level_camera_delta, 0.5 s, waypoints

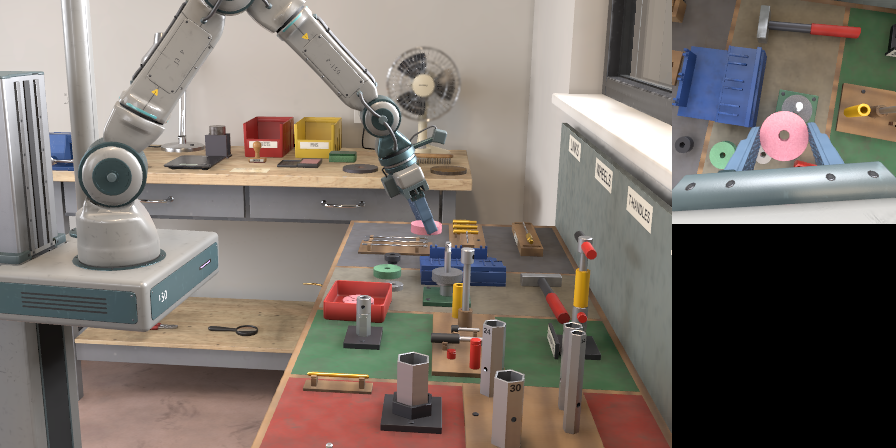R 171 374 1514, 40 91 6, 14 0 -99, 56. Base. Camera 522, 0 24 97, 100 0 0

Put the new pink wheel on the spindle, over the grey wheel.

R540500481500504500490 B500500500
